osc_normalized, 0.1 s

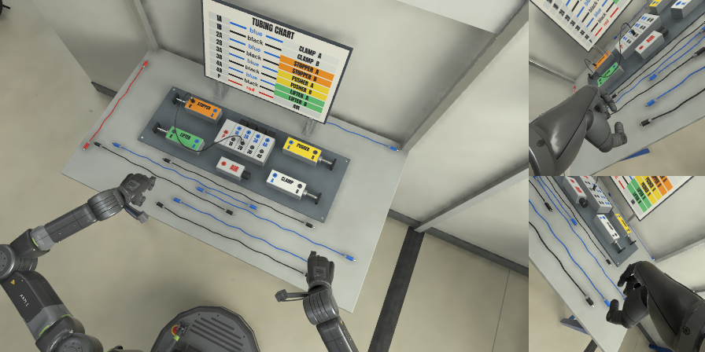R 496 -245 963, 3 -8 -100, 94 33 0, 16, tips 17 25 107, 17 68 108, 6 43 74, -10 40 66, -21 39 59. L 499 359 955, 1 8 -100, -100 2 -1, 12, tips 17 -28 106, 18 -66 108, 6 -44 74, -10 -40 66, -21 -40 59. Base. Camera 327 -152 2094, 33 15 -93, 42 -91 0

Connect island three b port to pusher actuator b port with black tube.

[-0.002, 0.000, -0.095, -0.002, 0.003, -0.094, 0.68, 0.000, 0.000, 0.000, 0.000, 0.000, 0.000, 0.000, 0.000, 0.000, 0.000, 0.000, 0.000, 0.000, 0.000, 0.000, 0.007, -0.014, -0.132, 0.001, 0.002, -0.021, 0.74, 0.000, 0.000, 0.000, 0.000, 0.000, 0.000, 0.000, 0.000, 0.000, 0.000, 0.000, 0.000, 0.000, 0.000, 0.000, 0.000, 0.000, 0.000]
